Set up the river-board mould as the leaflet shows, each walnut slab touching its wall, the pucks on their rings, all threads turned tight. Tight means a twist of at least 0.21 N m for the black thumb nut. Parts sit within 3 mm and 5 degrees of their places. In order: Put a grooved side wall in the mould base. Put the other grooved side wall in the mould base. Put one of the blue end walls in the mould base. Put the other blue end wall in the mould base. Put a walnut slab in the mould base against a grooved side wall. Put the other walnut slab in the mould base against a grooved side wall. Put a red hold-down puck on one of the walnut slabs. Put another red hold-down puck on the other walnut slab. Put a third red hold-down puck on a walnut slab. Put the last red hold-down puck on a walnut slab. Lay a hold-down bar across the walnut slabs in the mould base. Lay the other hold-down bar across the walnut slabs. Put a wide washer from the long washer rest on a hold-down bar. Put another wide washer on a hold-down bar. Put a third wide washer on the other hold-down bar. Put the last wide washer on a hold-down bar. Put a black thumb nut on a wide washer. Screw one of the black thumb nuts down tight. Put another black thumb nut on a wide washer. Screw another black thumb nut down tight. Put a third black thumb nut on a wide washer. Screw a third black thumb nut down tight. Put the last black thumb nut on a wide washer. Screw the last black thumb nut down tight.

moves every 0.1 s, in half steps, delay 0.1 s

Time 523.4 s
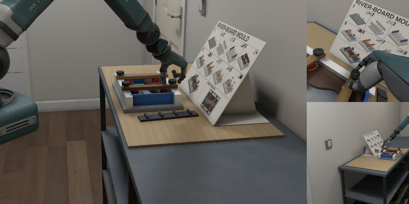C520 R522607623491594533597500526025t516519625i516573626m506544574e447503552

R493458475497496497500t500485500i500516500
R485460451491492494500
R475464427487490495500
R469468416483488493500
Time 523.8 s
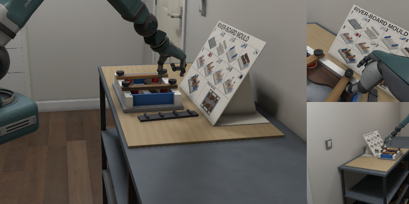C520 R520599616493595529596499529044t515507625i516588626m506544574e443498547

R464470412481486493500
R462470411481486493500
R461470411481486494500
R458470412481486494500
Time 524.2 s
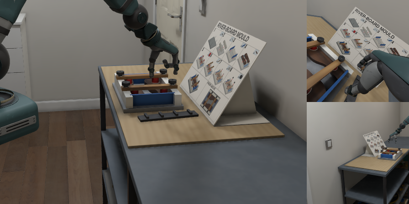C520 R512593597496599517592497538047t516504625i516589626m506544574e434489537

R455470415481486494500
R455472419483486495500
R462476435484488496500
R472482452488492497500
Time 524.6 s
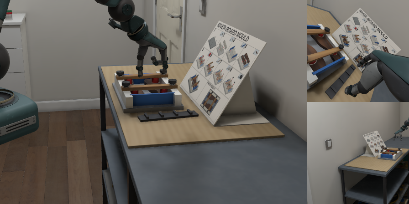C520 R503587580500600504588498547047t515504625i516589626m506544574e421482526

R484492474494496500500
hold
hold
hold
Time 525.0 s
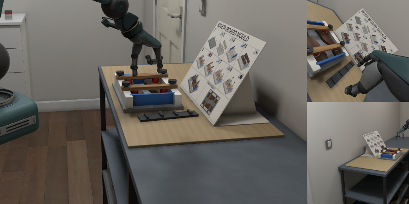C520 R500586575500600500587500550047t515504625i516589626m506544574e416481522

hold
hold
hold
hold
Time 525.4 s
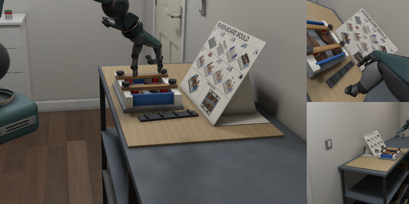C520 R500586575500600500587500550047t515504625i516589626m506544574e416481522

hold
hold
hold
hold
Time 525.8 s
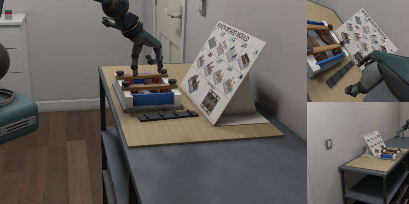C520 R500586575500600500587500550047t515504625i516589626m506544574e416481522

done
